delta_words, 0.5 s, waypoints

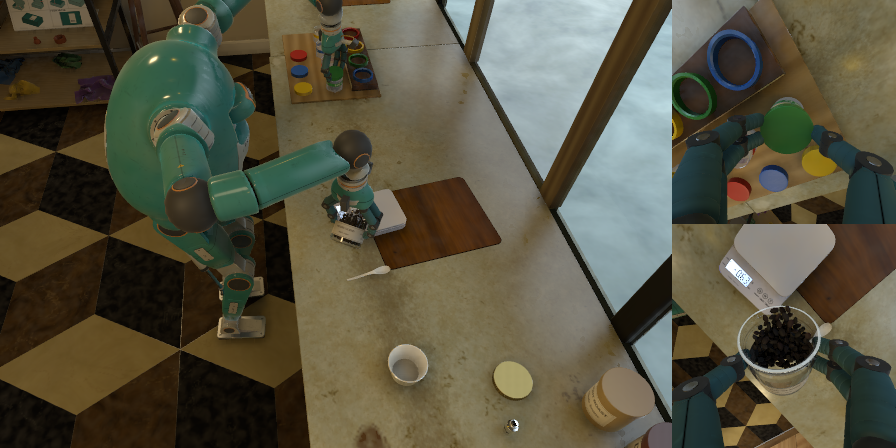R 47 852 686, 4 100 5, 91 -1 -41, 62, tips 0 -43 145, 12 37 146, -12 36 146. L 6 907 1352, 7 99 11, -45 13 -89, 49, tips 0 38 145, 12 -29 146, -12 -28 146. Base. Camera 983, 1 78 63, 100 -1 0

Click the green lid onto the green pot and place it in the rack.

R right 0 close 15t500539488i500468491m500468491 L right 2 down 5 away 3 tipaway 4 tipright 2 close 15t500454480i500535486m500535486 B500500500
